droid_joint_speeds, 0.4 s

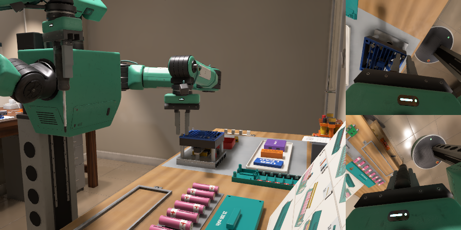R joints 155 71 -116 131 -51 105 -12, 334 -327 304, -1 0 -100, -95 32 1, 29. L joints 87 22 -81 110 90 -98 15, 488 15 110, 0 -1 -100, -96 -29 0, 18. Torso joints 560. Base. Camera 877 -852 309, -43 89 -15, 90 44 -1

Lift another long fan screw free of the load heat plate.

[0.00, 0.00, 0.00, 0.00, 0.00, 0.00, 0.00, 1.00, 0.00, 0.00, 0.00, 0.00, 0.00, 0.00, -0.01, 1.00, 0.000, 0.000, 0.000, 0.000]
